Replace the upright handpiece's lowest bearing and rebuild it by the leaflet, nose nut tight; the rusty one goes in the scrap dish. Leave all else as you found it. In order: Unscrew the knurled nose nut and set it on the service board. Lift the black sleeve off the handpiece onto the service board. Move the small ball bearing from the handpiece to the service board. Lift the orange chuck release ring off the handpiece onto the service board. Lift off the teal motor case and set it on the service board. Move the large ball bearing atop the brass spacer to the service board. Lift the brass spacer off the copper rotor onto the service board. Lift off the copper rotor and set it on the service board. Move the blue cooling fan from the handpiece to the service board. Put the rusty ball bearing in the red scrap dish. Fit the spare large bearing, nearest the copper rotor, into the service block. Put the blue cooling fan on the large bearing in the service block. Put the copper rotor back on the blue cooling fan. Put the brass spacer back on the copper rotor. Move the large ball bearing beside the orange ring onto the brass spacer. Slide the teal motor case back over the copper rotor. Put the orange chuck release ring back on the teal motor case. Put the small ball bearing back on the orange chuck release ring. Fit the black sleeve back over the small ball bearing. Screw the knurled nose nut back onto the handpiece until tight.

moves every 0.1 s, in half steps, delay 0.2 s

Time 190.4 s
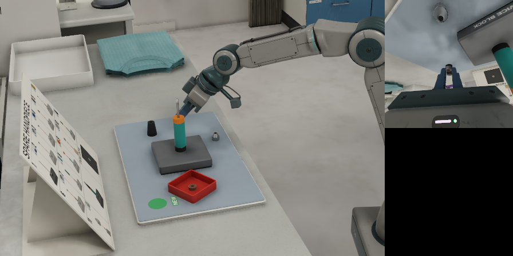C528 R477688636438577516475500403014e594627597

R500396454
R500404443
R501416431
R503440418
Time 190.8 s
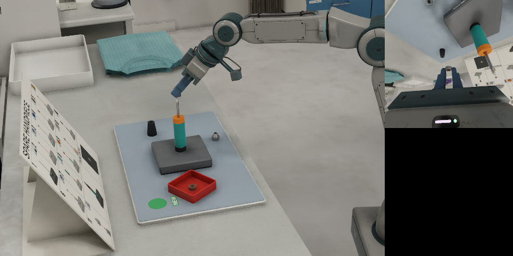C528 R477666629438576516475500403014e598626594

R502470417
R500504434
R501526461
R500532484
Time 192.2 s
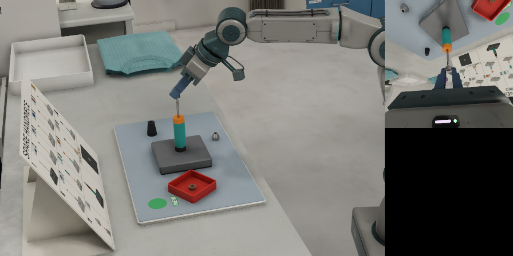C528 R478659608438577516475500403014e601625590

R502508499
R500508500
R500508500
R500506500
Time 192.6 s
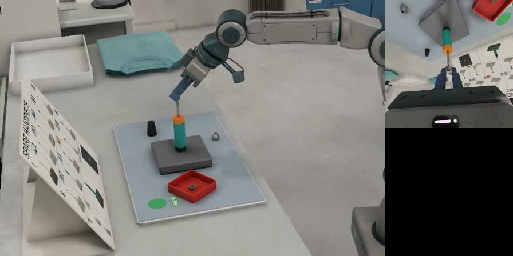C528 R478660608437576516475500403014e601625590

hold
hold
hold
R500520500
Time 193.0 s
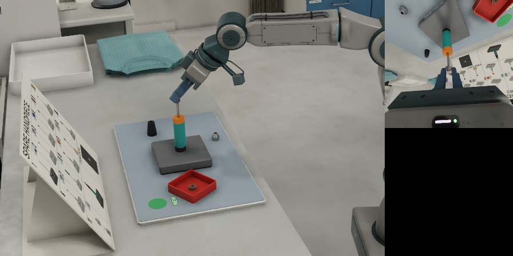C528 R478662608438577516475500403014e601625590

R500540500
R500548500
R500542500
R500532500
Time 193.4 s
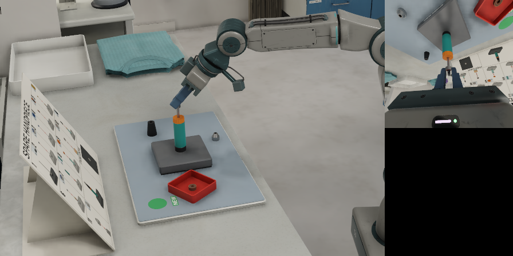C528 R478667608438576516475500403014e602625590

R500522500
hold
R500504500
hold
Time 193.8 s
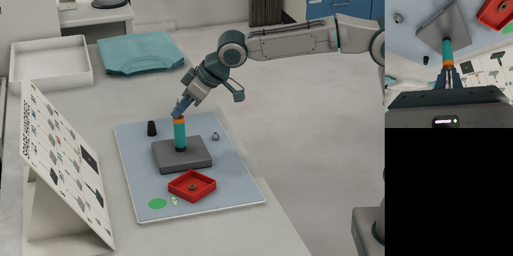C528 R478673608437576516475500403014e602625590

hold
R500502500499500498513
hold
hold
hold
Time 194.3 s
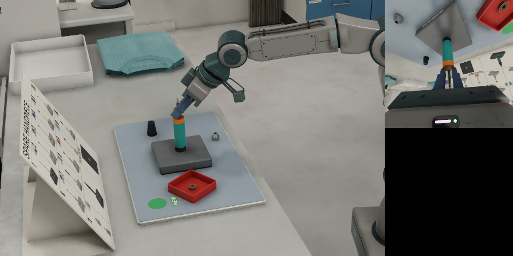C528 R478673608438577515475500403026e602625590

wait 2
R519496497
R540492494
R564484504
R568486524500500500515
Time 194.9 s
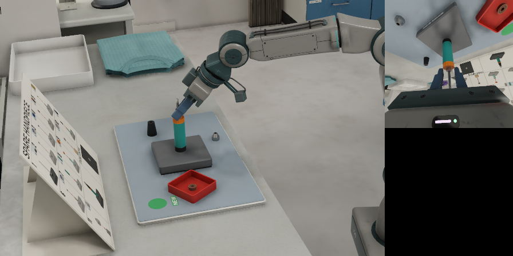C528 R481672607438577516475500403027e605624590

R538498557
R493514577
R449528581
R429532574
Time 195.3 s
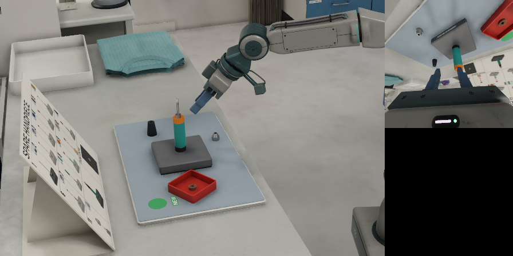C528 R490671615437576516475500403042e614623591

R420534567
R417536564
R420534562
R424536561
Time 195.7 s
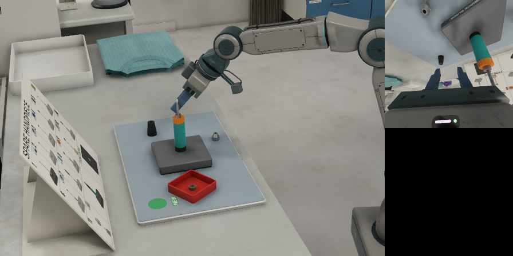C528 R475678630438577515475500403042e598626594

R438536548
R452538533
R469534517
R482526508
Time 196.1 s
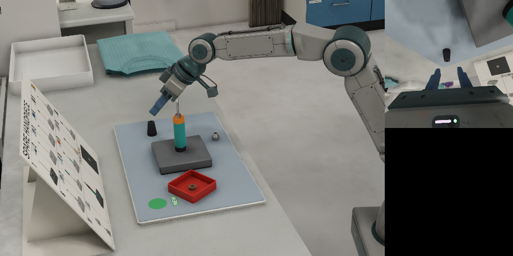C528 R461685641438577515476500403042e580633599

hold
hold
R500500500
hold
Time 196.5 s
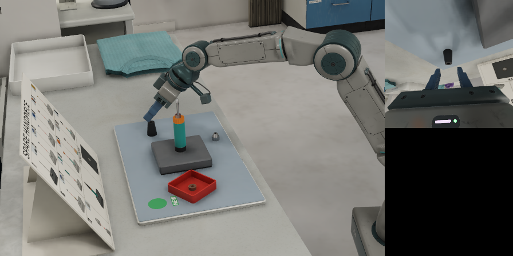C528 R457690642438577516475500403042e575636601

R500504500
R498518501
R496536500
R496548500
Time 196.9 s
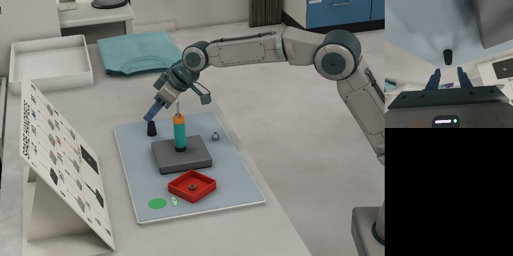C528 R457690642438577516475500403042e575636601

R497546499
R498538501
R498528501
R501514502
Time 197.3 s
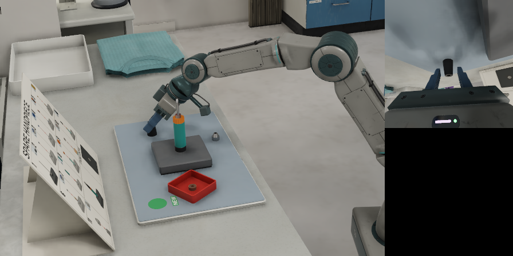C528 R456699642438577516476500403042e573637602

hold
hold
R500498500500500500460
R500500500500500500460
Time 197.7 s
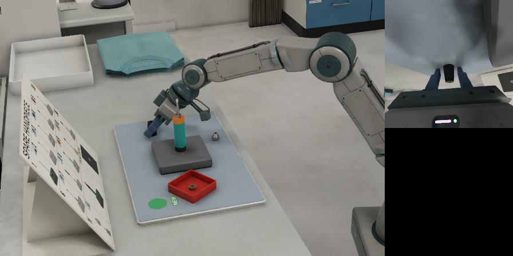C528 R456702643438577516475500403042e573637602

R500500500500500500463
hold
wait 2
R499480498
R501456497
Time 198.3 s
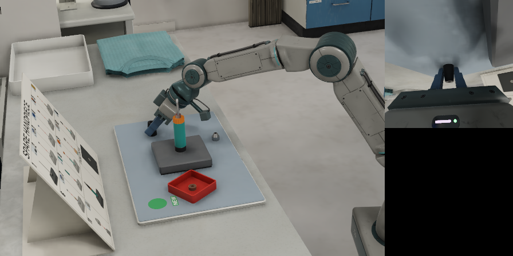C528 R456702643438577516475500403025e573637602

R504426491
R510408485
R516398475
R520398466
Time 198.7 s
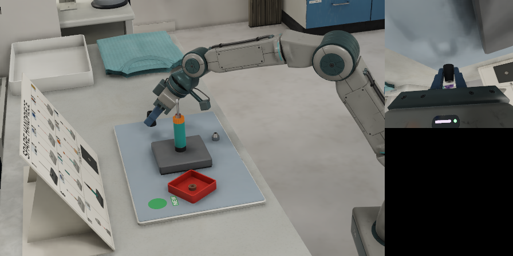C528 R457692641438577516475500403025e574636601

R523402460
R526404456
R531410449
R536418441
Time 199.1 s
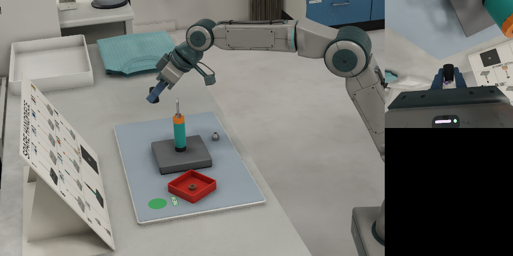C528 R461671634438577516475500403025e580633598

R542432431
R547446424
R548470421
R544490427
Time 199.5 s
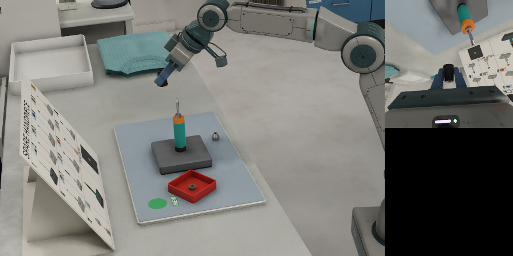C528 R471654619438577516475500403025e591628592

R531512449
R518528470
R506532490
R501522497
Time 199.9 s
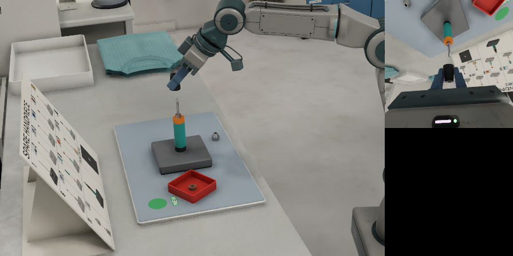C528 R478655608438577516475500403025e600625590

R500510500
R500504500
hold
hold
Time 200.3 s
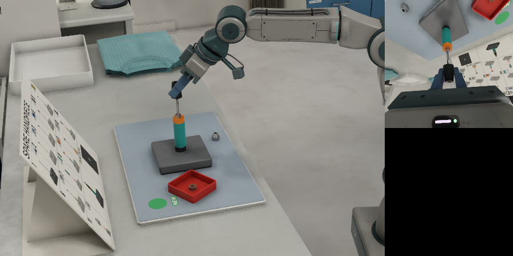C528 R478658608438577516475500403025e601625589

R501502502
hold
R500504500
R500508500
R500510500
R500510500
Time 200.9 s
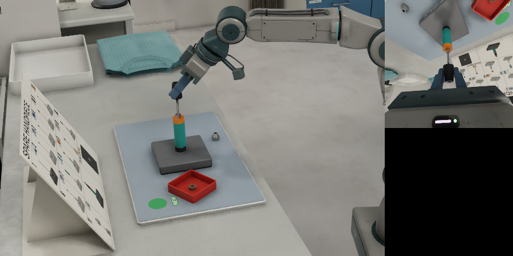C528 R478659608438577516475500403025e601625589

R500510500
R502510499
R502510499
R500508500
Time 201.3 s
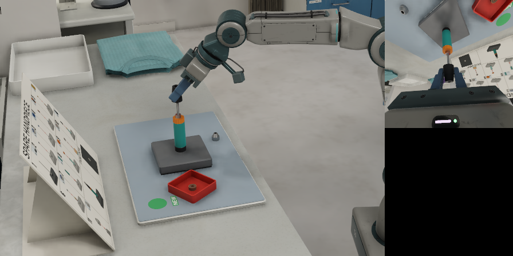C528 R478661608438577516475500403025e601625589

R500510500
R500510500
R500508500
hold
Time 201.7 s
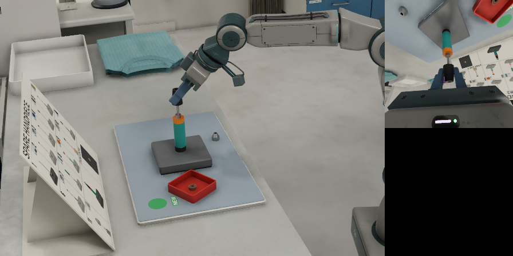C528 R478663608438577516475500403025e601625589

hold
hold
R500516500
R500530500
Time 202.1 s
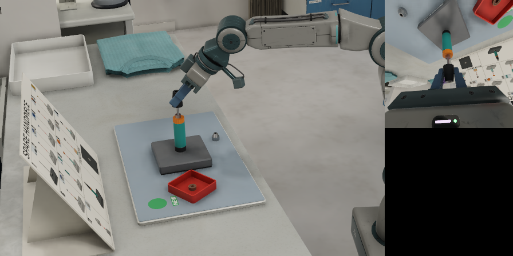C528 R478664608438577516475500403025e601625589

R500536500
R502530499
R502524499
R500516500
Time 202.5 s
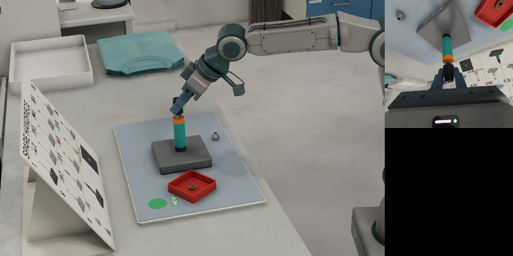C528 R478670608438577516475500403025e602625589

R500510500
R500504500
hold
hold
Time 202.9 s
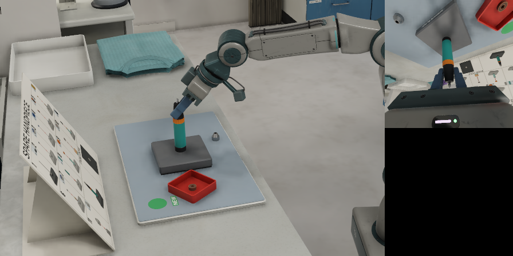C528 R478672608437576516475500403025e602624589

R500500500500500500500
hold
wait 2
R500500500500500500515
hold
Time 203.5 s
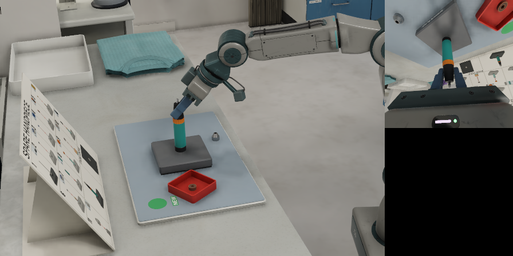C528 R478672608437576516475500403025e602625589

hold
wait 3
R500498500
R500490500e500490500
R500480500e500478500
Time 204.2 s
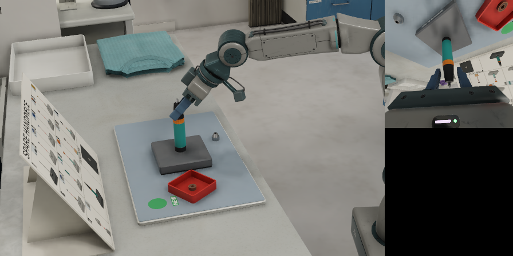C528 R478672608437576516475500403040e602624589

R500466500e500464500
R500456500e500458500
R500446500e500456500
R500448500e500456500
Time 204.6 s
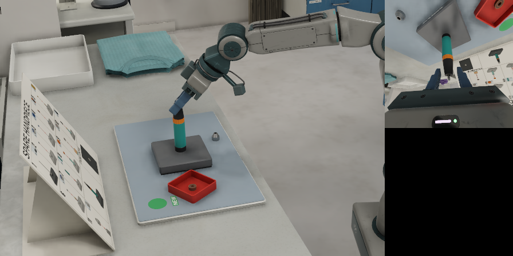C528 R478667608437576516475500403040e602621589

R500450500e500456500
R500454500e500456500
R501458502e500456500
R501460502e500456500
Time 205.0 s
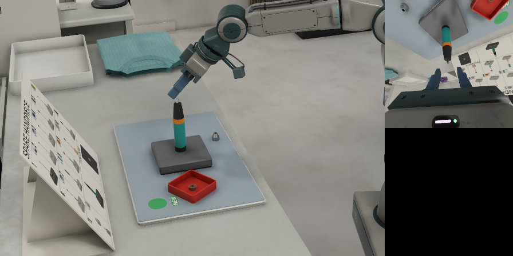C528 R478656608437576516475500403040e602611589

R500458500e500456500
R499456498e500456500
R500456500e500456500
R500458500e500456500
